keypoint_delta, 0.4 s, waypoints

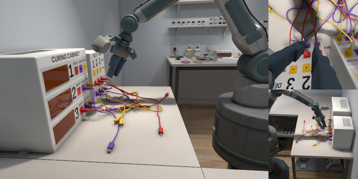R -119 171 809, -41 91 6, -52 -17 -84, 21. Base. Camera 314, -1 30 96, 100 3 0

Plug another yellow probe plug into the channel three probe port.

R534506484534500530506500558 B500500500
